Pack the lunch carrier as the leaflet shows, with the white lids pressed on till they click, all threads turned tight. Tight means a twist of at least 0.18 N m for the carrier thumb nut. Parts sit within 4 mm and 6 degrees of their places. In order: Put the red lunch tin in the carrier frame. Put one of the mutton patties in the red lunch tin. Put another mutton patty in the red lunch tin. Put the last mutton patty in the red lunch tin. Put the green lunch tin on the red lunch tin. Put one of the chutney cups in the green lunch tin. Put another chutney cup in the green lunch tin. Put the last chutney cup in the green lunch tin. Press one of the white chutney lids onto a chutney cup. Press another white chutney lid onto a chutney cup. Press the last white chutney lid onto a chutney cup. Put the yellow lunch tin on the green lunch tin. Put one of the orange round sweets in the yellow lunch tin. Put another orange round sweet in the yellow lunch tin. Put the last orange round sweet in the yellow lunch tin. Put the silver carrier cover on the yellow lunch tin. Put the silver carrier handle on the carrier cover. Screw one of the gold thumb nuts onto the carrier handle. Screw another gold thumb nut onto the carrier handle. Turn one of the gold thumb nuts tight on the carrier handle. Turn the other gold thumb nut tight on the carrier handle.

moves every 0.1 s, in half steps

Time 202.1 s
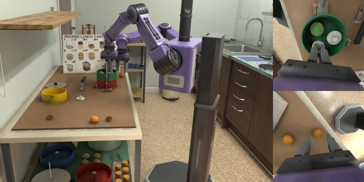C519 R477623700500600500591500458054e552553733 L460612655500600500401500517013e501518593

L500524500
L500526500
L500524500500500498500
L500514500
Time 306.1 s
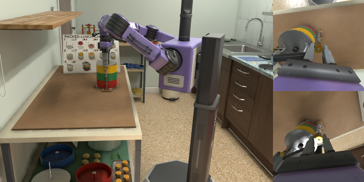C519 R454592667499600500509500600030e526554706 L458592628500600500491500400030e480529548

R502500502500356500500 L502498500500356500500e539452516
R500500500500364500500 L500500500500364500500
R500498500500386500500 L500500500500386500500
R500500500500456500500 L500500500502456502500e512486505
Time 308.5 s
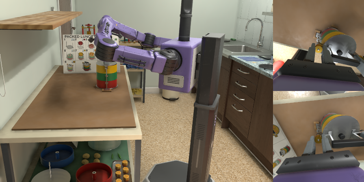C519 R454592667500600500511500401025e523567705 L457592628500600500489500599024e467557547

R500500498498542500500
hold
hold
hold
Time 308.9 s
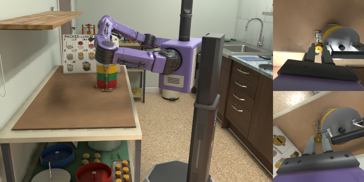C519 R454592667500600500492500400025e522568704 L457592628500600500508500600024e466559547

R500500498500462502500 L502500500500462500500
R500500498500422502510 L502500500500422500510
R500500498500382502505 L502500500500382500506e510464494
R500500498500364500500 L500500500502364500500
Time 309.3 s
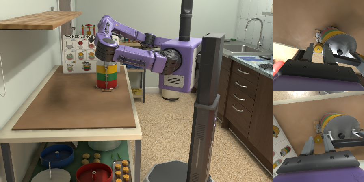C519 R454592667499600500527500404030e523567705 L458592628500600500473500596033e467555547

R500500500500358500500 L498500500502356500500
R500500502500356500500 L498500500502356500500e518450493
R502500502500356500500 L500498500500356500500
R502500502500354502500 L502498500500356498500e518456497
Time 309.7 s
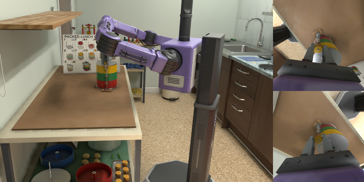C519 R454592667500600500585500447030e524563706 L457592628500600500415500553030e470547545

R500498500500354502500 L500498500500354498500
R500500500500354502500 L500500500500354500500e520456501
R498498500502354500500 L500500500500354500500
R500500500502354500500 L502500500500354500500e524454503
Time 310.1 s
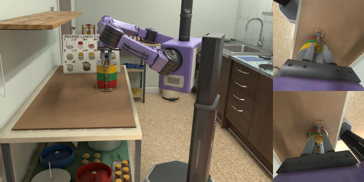C519 R454592667500600499592501540030e525558707 L458592628500600500408500461030e473539546

R500498500502354500500 L500498500500354500500
R500500500500356502500 L500498500500354500500e528454507
R500500500500356502500 L500498500500354500500
R502500500500354500500 L500500500502356500500e532452511
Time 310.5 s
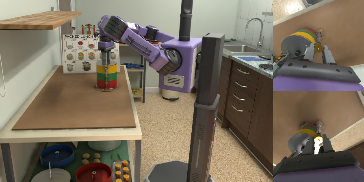C519 R454592667499600500530500595030e526555707 L458592628500600500470500405030e478531547

R500498500500354500500e506486500 L500500500502356500500
R500498500500356500500 L500500500500358500500
R500500500500364500500 L500500500500364500500e541454522
R500500500500386502500 L500498500500386500500
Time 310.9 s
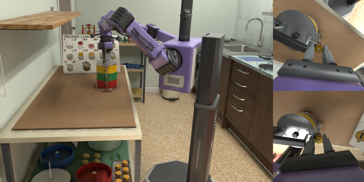C519 R454592667500600500449500586030e527552706 L457592628500600500551500414030e485522550

R500500500500456500500 L502498500500456500500
R500498500500534500483 L500498500500534500482e488514491
R500500500500600500500 L500500500500600500500
R500500498500630500500 L498502500500630500500e457550476
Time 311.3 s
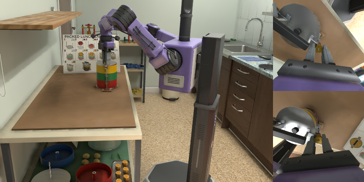C519 R454592667500600500447500585025e527552706 L458592628500600500552500415025e485522550

R500500498498642500500 L498502500500642500500
R500500498498646500500 L498502500500646500500e457556480
R500500498498646500500 L498502500500648500500
R500500498498646500500e492526500 L498502500500648500500e463556488
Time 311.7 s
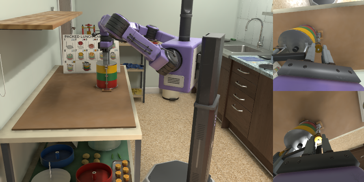C519 R454592667499600500529500596025e526554707 L458592628500600500472500404025e478531547

R500500498498646500500 L498502500500648500500
R500500498498646500500 L498502502500648500500e470554493
R500500498498646500500 L498502502500648500500
R500500498498646500500 L498502502500646500500e474554497
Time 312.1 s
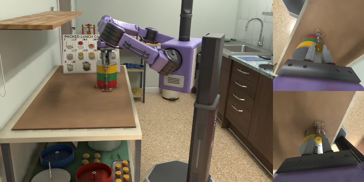C519 R454592667500600501591500541025e525558706 L458592628500600500409500459025e473539546

R500500498498646500500 L500502502500646500500
R500500498498646502500 L500502502500646500500e476554501
R500500498498646502500 L500502502502648500500
R500500498498646502500 L500502502502648500500e480552503
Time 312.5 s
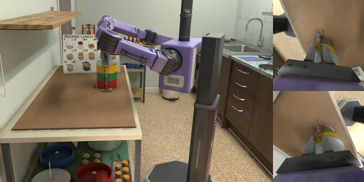C519 R454592667500600501591500458025e524562706 L458592628500600499409500542025e470548546

R500500498498646502500 L500502502500648500500
R500500498498644502500 L502502502500646500500e482554511
R500500498498636502500 L502502502500638500500
R500500498498614500500 L502502502500616500500
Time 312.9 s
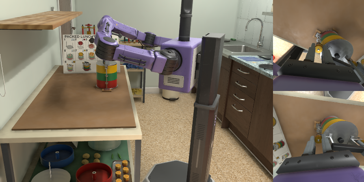C519 R454592667500600500529500404025e523566705 L457592628500600500471500596025e467556547

R500500498498546500500 L502502500500548500500
R500500498498470500510 L502502500500472500510e502494498
R500500498500408500505 L502502500500408500505
R500500498500378500500 L500498500500378500500e512462491
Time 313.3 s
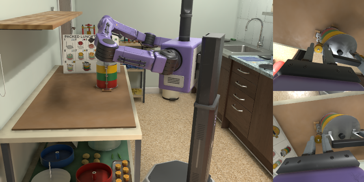C519 R454592667500600500526500403025e523566705 L458593628500600500474500597030e467556547

R500500498500366500500 L500498500502366500500
R500500498500362500500 L500498500502364500500e514460493
R500500498500362502500 L500500498502364500500
R500500500500362502500 L500500500500364498500
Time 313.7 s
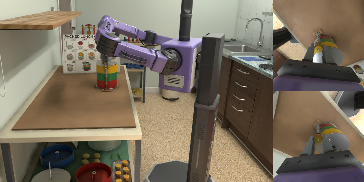C519 R454592667500600500587500451030e524562706 L458592628500600500413499550030e469549545

R500500502500364502500 L500500500500364498500e518456499
R500500502500364500500 L500498502500362500500
R500498502502364500500e504484500 L500498500500362500500e520458501
R500500500502362500500 L500498500500362500500
